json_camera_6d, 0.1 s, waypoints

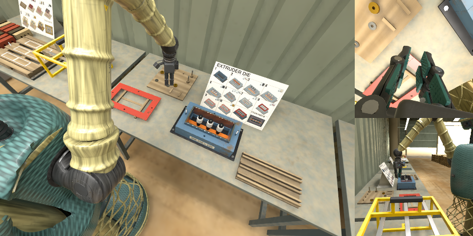R -48 -220 967, -5 57 82, 6 82 -57, 22. Base. Camera 863, 5 -57 -82
{"arm": {"position": [-0.048, -0.220, 0.967], "rotation": [0.997, -0.021, 0.077, 0.061, 0.819, -0.571], "gripper": 0.022}, "base": [0.000, 0.000, 0.000]}

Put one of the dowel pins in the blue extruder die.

{"arm": {"position": [-0.031, -0.235, 0.990], "rotation": [0.975, -0.150, 0.164, 0.217, 0.806, -0.551], "gripper": 0.023}, "base": [0.000, 0.000, -0.001]}
